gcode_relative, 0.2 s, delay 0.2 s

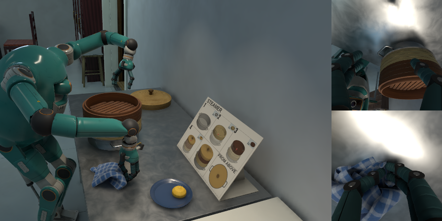R 555 -364 18, -3 2 -100, 85 -53 -3, 0, tips 0 -11 145, 12 5 147, -12 6 147. L 413 214 217, -18 -33 -93, 88 -47 0, 92, tips 0 55 146, 12 -54 147, -12 -54 147. Base. Camera 723 -1291 764, -3 91 -42, 100 5 6

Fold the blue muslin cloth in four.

T1 M100 (thumb) 0.0 17.5 -11.3
T1 M100 (index) 0.0 -13.5 -8.5
T1 M100 (middle) 0.0 -14.0 -8.1
T2 G91 G1 X0.0 Y0.0 Z0.0 A0.0 B0.0 C0.0 S92.7
